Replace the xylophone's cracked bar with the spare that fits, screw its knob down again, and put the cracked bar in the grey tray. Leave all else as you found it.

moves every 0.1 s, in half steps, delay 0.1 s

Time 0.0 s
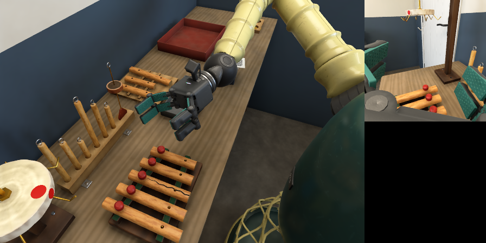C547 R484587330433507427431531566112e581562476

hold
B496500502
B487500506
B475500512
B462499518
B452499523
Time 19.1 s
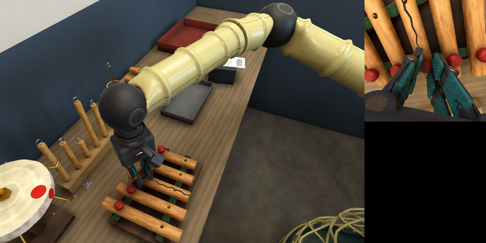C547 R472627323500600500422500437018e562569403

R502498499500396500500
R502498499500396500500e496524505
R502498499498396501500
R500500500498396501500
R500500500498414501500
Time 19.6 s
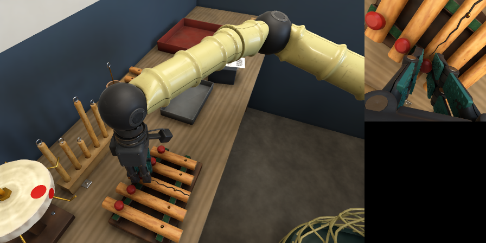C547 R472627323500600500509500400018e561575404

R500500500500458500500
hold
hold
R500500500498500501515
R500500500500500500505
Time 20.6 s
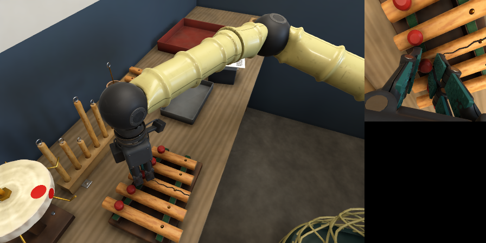C547 R472627323500600500545500411023e561576405

R502494499500600500500
R500500500499604498500
R498502501499604498500
R500498500500604500500
R502498499500604500500
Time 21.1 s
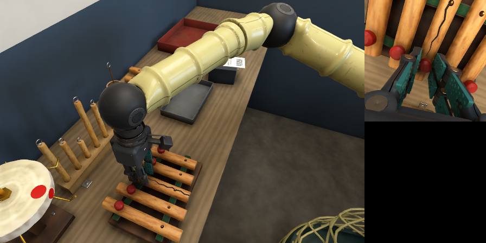C547 R472627323500600500461500408023e562568403

R500500500500604500500
R500498500499606498500
R502498499499604498500
R500498500502604499500
R500500500502604499500
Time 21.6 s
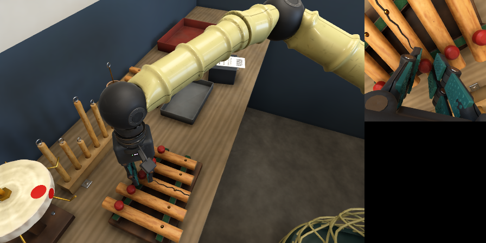C547 R472626323500600500402500482023e564562401

R500500500500604500500
R502498499500604500500
R502498499499604498500
R499498498500604500500
R500500500500604500500
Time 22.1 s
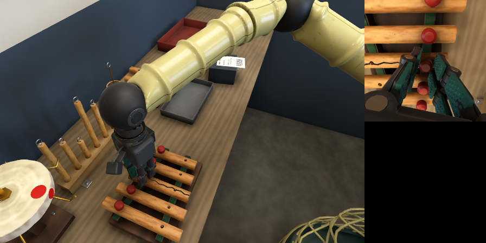C547 R472626323500600500430500572023e565554398

R500500500500608500500
R500500500499608498500e509462477
R499498498499608498500
R502498499502608499500
R500498500502602499500e505480484
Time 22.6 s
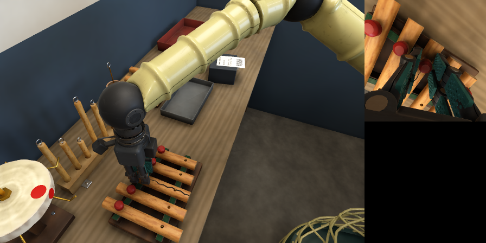C547 R472626323500600499523501597023e567545393

R500500500500594500500
R500500500500596500500
R502498499502604499500
R501498497501608497500
R500500500499606498500
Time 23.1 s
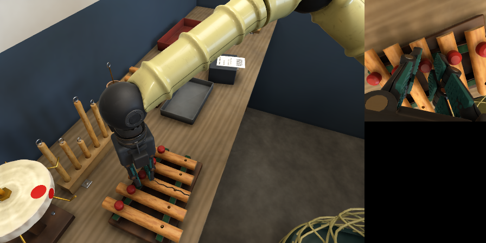C547 R472626323500600500593500537023e569537387

R499500503500576500500
R500500500502534499500
hold
hold
R500498500500498500487
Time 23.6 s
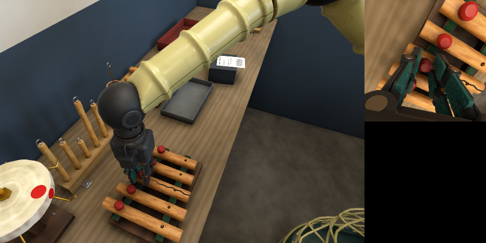C547 R472626323500600500599500483023e571532381

hold
hold
hold
hold
R502500499499468503500
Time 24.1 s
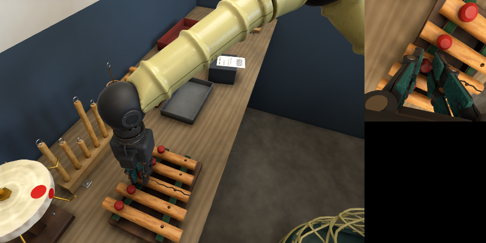C547 R472626323500600500599500484018e571532381

R502500499499424503500
R502500499500398500500
R499500498500392500500
R499500498498392501500
R500500500498390501500
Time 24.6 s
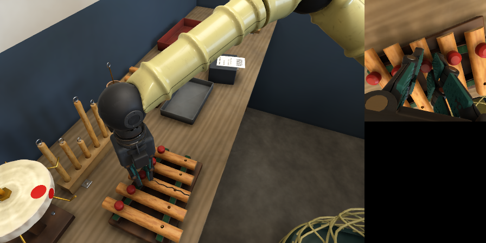C547 R472626323500600501582499557018e569539388

R502500499498390501500
R501500497498392501500
R501500497498392501500
R501500497498392501500
R500500500498392501500
